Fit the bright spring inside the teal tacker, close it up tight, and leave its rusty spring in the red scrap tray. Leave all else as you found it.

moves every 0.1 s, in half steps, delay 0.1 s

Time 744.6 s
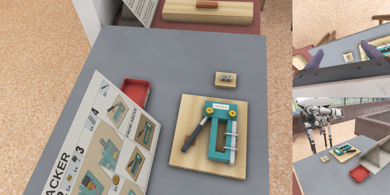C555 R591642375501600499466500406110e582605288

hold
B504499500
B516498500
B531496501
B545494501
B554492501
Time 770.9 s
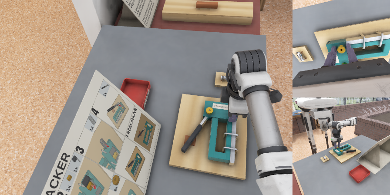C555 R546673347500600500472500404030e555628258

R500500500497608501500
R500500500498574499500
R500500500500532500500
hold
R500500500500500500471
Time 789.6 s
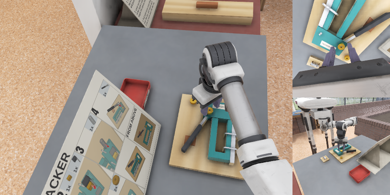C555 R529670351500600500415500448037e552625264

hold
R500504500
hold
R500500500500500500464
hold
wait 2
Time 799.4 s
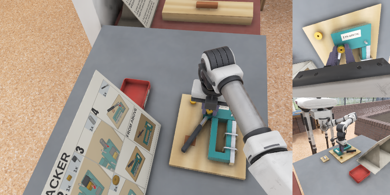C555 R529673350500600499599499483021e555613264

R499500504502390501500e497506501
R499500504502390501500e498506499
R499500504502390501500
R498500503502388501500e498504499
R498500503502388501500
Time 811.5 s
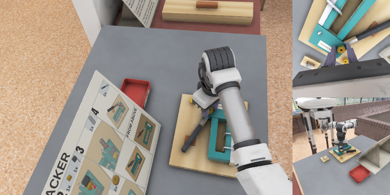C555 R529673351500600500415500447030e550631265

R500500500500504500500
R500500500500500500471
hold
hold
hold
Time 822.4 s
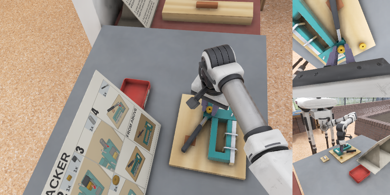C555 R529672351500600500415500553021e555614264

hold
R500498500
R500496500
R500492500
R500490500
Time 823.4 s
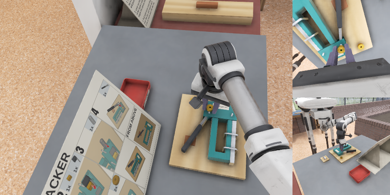C555 R529670351500600500412500548021e555613264

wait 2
R486492503500498500500
R470484509
R451488515500496500500
R436500520502494501500e478512533
R442520519502494501500
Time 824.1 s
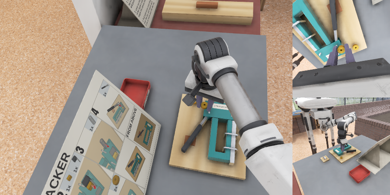C555 R522667353501600500411501546021e552613270

R458536513
R479546505499498502500
R492548502
R500540500
R500528500500500500512
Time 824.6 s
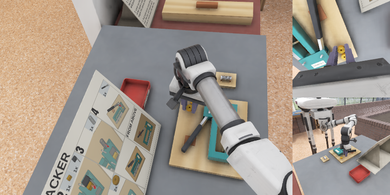C555 R514676355500600500410500544021e549618272

R500514500
hold
hold
hold
hold
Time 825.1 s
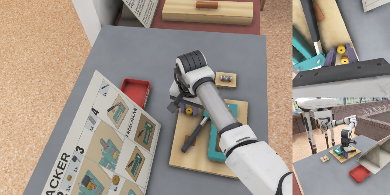C555 R514680356500600500410500544033e549619272

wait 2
R500480500
R500460500
R500448500
R503448499500504500540
R508456498500522500540
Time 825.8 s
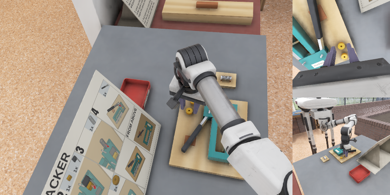C555 R514673356500600500410500544033e550616273

R516468498500546500540
R523484498500576500540e498518489
R527494499500600500540
R528500497498610499540
R531502497498612499538
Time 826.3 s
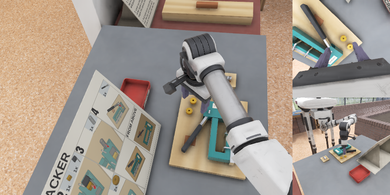C555 R519666355500600500444500583073e550617271

R533502498498612499500
R531500497500612500500
R531500497500612500500e505506489
R531502497500612500500e507500490
R533502498498612499500
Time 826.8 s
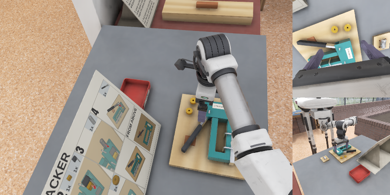C555 R527666354500600500541500591110e550622268

R531500497498610499500e506496492
R530500498500610500500e506496492
R531500497500610500500
R528502497500598500500e503506492
R523502498500580500500e507488493
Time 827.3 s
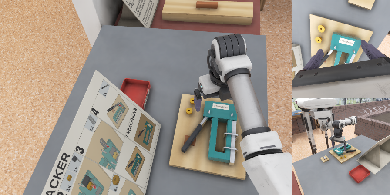C555 R536667353500600500600500504110e551623265

R513502499498546499500e505488496
R506504499498516499500
R500504500
hold
hold
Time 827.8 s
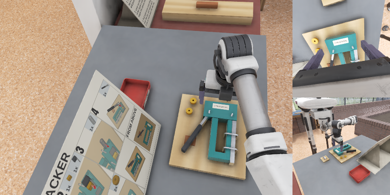C555 R538667353500600500597500476110e552622265

R500514500
R500528500
R498538499
R500538500
R501532498
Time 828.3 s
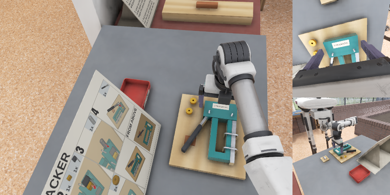C555 R538674353500600500597500476110e551625264

R501522498
R500512500
hold
R500500500
R500498500500500500460
R500500500500500500460
R500500500500500500460
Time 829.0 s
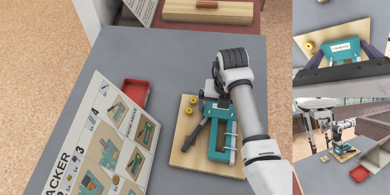C555 R538677353500600500597500476110e551626264

hold
hold
R500500500500500500490
R500500500500500500490
R500500500500500500490
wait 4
R500490500
R500478500
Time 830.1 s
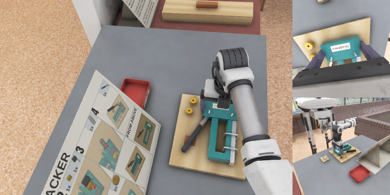C555 R538677353500600500597500476100e551626264

R500464500
R498456503
R489456517
R477466535
R460482560
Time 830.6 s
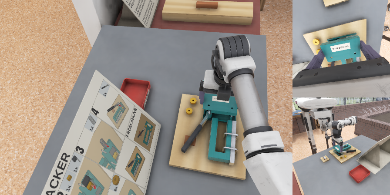C555 R536667357500600500597500476100e550621268

R446496580
R440502590
R439502591
R440500590
R443504585
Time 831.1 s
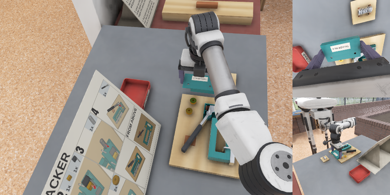C555 R522667377501600499597499476100e543620287

R455518566
R471536543
R485550522
R494556508
R498550499
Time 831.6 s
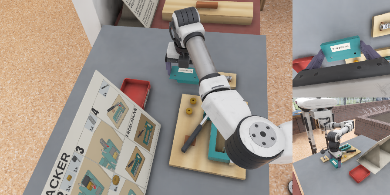C555 R514675389500600500597499476100e539624303

R499538497
R501522498
R500508500
hold
hold
R500502500
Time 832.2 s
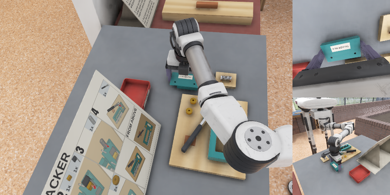C555 R514682389500600500597500476100e538628302

R500506500
R500508500
R500508500500500500510
hold
hold
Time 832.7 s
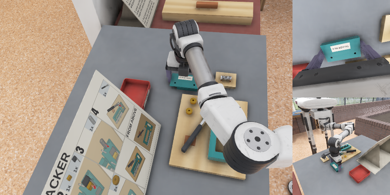C555 R514683389500600500597500476100e538628302

hold
hold
hold
R502476501
R502450501
R500432500
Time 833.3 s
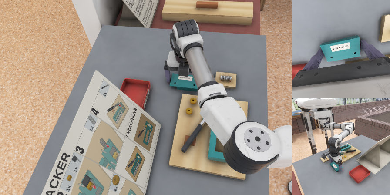C555 R514682389500600500597500476110e538628302

R501432496500500500460
R503446481500504500460
R509464458500512500460
R515484428500520500500
R520498402500526500500
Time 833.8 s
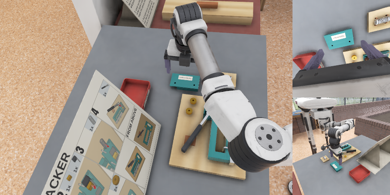C555 R515667385500600500596500472109e540621299

R522504392500530500460e523518395
R523504390498532499460
R525504391498530499460
R523504397498530499460
R519504414498524499460e541500424
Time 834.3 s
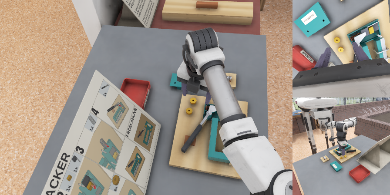C555 R521667358499600500586501448057e547624273

R514504437499518497473e540478445
R506504466
R503506488498504499500
hold
R499502502500500500500
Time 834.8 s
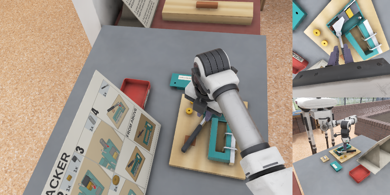C555 R524668344500600500577500437016e555622260

hold
hold
R500500500
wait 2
R500514500
R500530500500498500500
